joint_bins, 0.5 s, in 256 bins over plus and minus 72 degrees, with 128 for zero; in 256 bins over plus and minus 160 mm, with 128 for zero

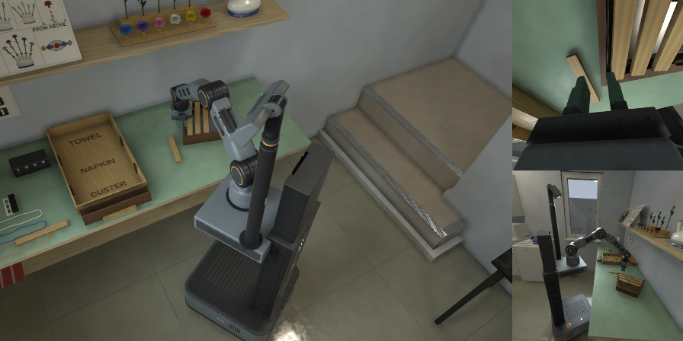R joints 26 52 79 0 48 22, 551 -242 108, 1 0 -100, -75 -67 0, 30. Torso joints 566. Base. Camera -334 920 1534, 24 -59 -77, -87 -48 11

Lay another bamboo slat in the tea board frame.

115 122 145 129 118 128 81 128 128 128 128
